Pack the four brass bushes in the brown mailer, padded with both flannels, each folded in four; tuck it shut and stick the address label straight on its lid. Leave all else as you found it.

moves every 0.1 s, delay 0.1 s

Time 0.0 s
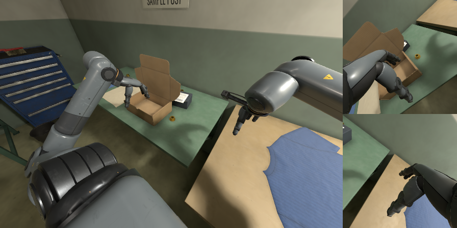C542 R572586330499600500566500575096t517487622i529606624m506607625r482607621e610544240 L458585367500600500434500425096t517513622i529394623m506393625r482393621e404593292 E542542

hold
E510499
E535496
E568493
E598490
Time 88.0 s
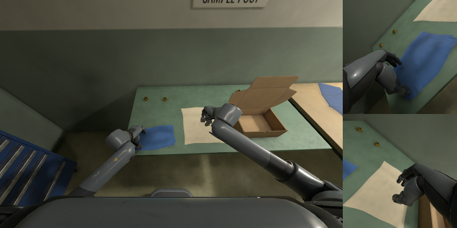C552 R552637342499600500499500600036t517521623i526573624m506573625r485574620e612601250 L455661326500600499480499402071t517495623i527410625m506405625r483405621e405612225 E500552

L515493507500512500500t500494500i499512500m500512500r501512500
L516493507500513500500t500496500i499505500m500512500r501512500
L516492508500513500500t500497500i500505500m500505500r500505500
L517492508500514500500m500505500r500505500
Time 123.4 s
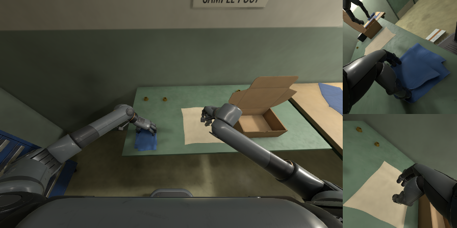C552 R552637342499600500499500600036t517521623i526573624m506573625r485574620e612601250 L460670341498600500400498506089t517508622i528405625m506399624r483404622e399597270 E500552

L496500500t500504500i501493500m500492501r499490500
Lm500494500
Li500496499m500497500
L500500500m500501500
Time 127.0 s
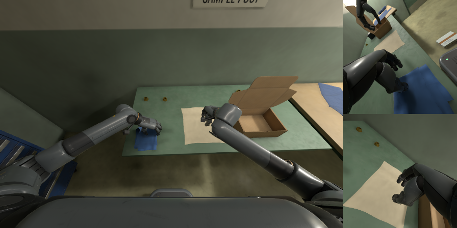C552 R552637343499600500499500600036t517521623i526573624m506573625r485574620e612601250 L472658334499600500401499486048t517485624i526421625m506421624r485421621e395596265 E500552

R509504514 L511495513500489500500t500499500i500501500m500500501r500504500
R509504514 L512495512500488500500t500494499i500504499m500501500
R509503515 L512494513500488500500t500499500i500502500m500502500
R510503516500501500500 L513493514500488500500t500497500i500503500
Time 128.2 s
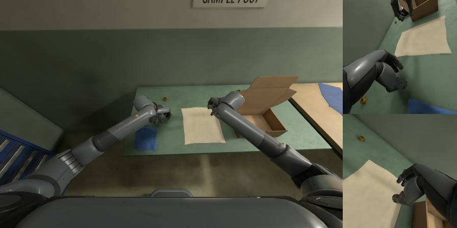C552 R567643366500600500500500600036t517521623i526573624m506573625r485574620e609599262 L492650355500600499428500431035t517479623i526427624m506427624r485427621e413607274 E500552

R512509523 L530504529501483500500
R510510522 L530505528501484500500
R508511521 L529505528501484500500
R506512521 L527504527501484500500
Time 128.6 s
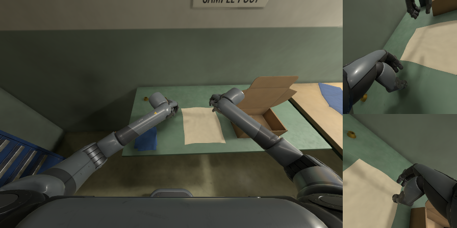C552 R572646376500600500500500600036t517521623i526573624m506573625r485574620e606599268 L504652368501600499447499415036t517479623i526427624m506427624r485427621e431609282 E500552

R505512520 L526504525501485500500e535488519
R506512519 L525504524501486500500e531482521
R505512517 L522504524501487500500e534482518
R504512515 L520504522500487500500e537484513
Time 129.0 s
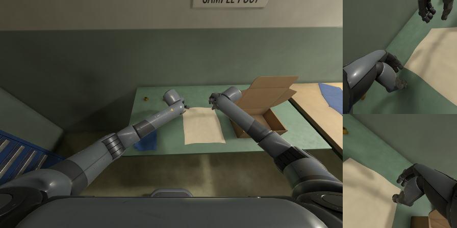C552 R574652385500600500500500600036t517521623i526573624m506573625r485574620e601599275 L516654379500600499468500405036t517479623i526427624m506427624r485427621e447604290 E500552

R503512512 L519505519500488500500e537483510
R503513509 L517508515501491500500e533481508
R502514506 L513511512501493500500e529480507
R501515503 L508516509500495500500e527483504
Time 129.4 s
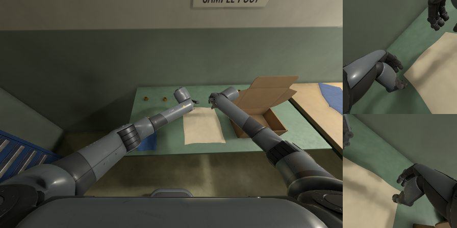C552 R576657391499600500500500600036t517521623i526573624m506573625r485574620e597599279 L525656387500600499485499401036t517479623i526427624m506427624r485427621e462596295 E500552

R500513501 L504518507500496500500e526486500
R500508500 L501511504501498500500e516492499
L500503501
hold
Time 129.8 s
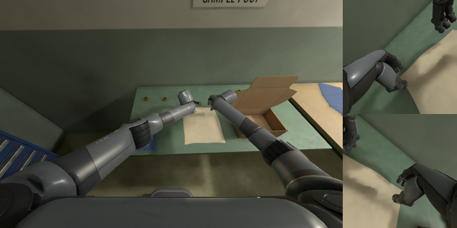C552 R576663391499600500500500600036t517521623i526573624m506573625r485574620e595600280 L527663390500600499491499400036t517479623i526427624m506427624r485427621e473589296 E500552

hold
hold
hold
R500504500 L501504499
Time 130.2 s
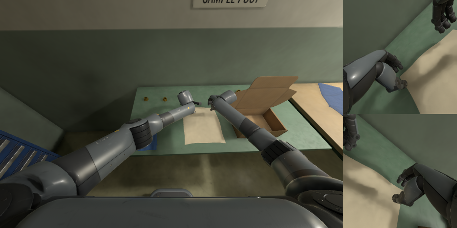C552 R576663392500600500500500600036t517521623i526573624m506573625r485574620e595600280 L527663390500600500491500400036t517479623i526427624m506427624r485427621e473590296 E500552

R500509499 L500509497500499500500
R499511499500500499500 L500511497e508499497
R499511499 L500512497e510497497
R499510500 L502512496e515496495
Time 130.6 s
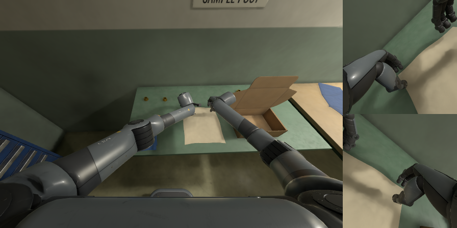C552 R576666391500600500500500600036t517521623i526573624m506573625r485574620e594601280 L527666389500600500492500400036t517479623i526427624m506427624r485427621e475590295 E500552

R501509499 L500510498500499500500e517495494
R500505499 Le512497496
hold
hold
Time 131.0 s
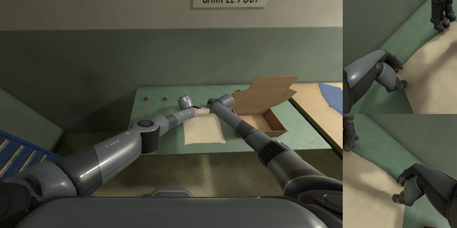C552 R576670391500600500500500600036t517521623i526573624m506573625r485574620e592602281 L527670388500600500492500400036t517479623i526427624m506427624r485427621e481588293 E500552

hold
R500500500
hold
R500501500 L500501500
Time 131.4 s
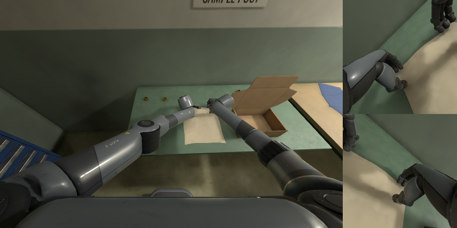C552 R576670391501600500501500600036t517521623i526573624m506573625r485574620e592602281 L527670388500600500492500400036t517479623i526427624m506427624r485427621e481588293 E500552

R500502500 L500502500
R500502500 L500502500
R499502500 L500502500
R499502500 L500502500
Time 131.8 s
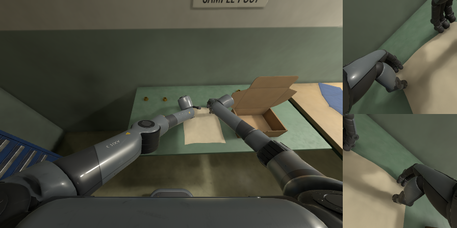C552 R576671391500600500501500600036t517521623i526573624m506573625r485574620e592602281 L527671388500600500492500400036t517479623i526427624m506427624r485427621e481588293 E500552

R500502500 L500502500
R501502500 L499502500
R500502500 L499503500
R500503500 L499503500
